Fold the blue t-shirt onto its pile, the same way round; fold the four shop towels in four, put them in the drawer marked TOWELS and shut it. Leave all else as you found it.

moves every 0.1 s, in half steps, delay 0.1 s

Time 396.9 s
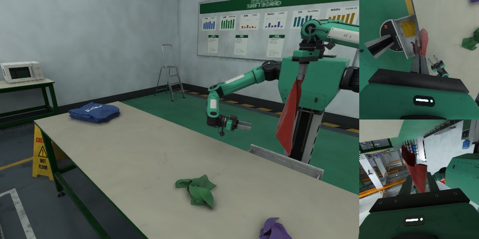C522 R604619513593507465535500594040e571598623 L645549491501600500407501463002e720515442

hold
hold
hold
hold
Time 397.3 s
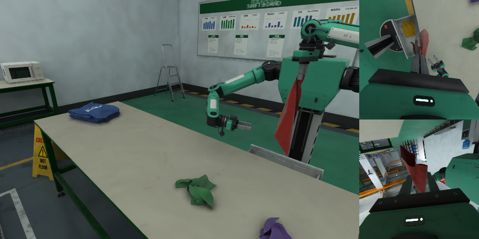C522 R604619513593507465535500594040e571598623 L645549491500600500407501463002e720515442

R504496499 L503500500499492501500
R503494497500502500500e504510499 L503500500499484501500
R503490497500504500500e507514502 L504498502500474500500
R503490497500504500500e507514502 L504498502500468500500
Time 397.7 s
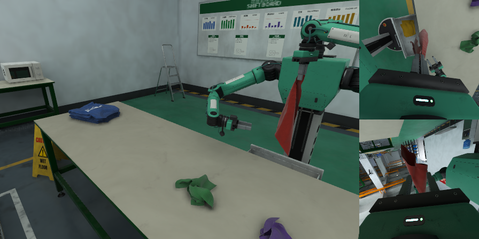C522 R604618513593507463537500593040e571600623 L645549491500600500413500451002e721515442

R504490496500504500500e506512500 L503498500500464500500
R504492496500504500500e507514499 L504498499500464500500
R504490496500504500500e508514500 L503498500500464500500
R506490494500504500500e507512502 L504498502500464500500
